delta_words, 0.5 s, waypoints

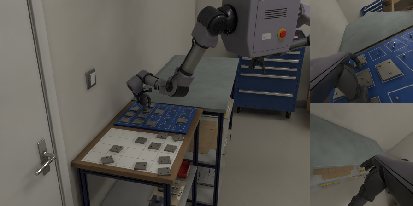R 634 613 1914, 0 100 0, -47 0 88, 96, tips 15 -12 123, 26 105 124, 5 106 125, -16 106 122, -40 102 103. L -64 781 1717, 14 99 -5, -16 -2 -99, 32, tips 16 -14 109, 24 -78 111, 5 -45 63, -12 -43 56, -28 -40 52. Base. Camera 809, -1 40 92, 100 2 0

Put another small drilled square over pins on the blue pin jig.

R right 0 L left 52 up 13 near 154 ccw 32 open 5t499503505i500496506m500501511r500503510l501502508 B500500500
